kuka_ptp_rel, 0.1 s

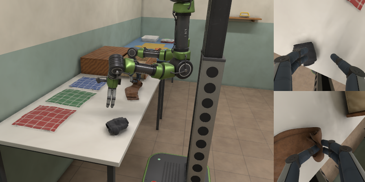R joints 0 -9 100 9 -86 120, 379 -261 56, -25 -43 -87, -43 -75 50, 2, tips 0 -7 141, 12 12 145, -12 11 146. L joints 33 -11 114 42 -101 85, 396 332 137, 13 5 -99, 36 -93 0, 59, tips 0 39 146, 12 -38 147, -12 -38 146. Torso joints 751. Base. Camera 30 1386 642, 19 -91 -37, -98 -22 3

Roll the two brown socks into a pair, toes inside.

R: PTP_REL {A1 -1.47, A2 0.85, A3 -1.16, A4 -1.86, A5 -0.86, A6 1.12}
R: GRIP(0.0)
L: GRIP(59.5)
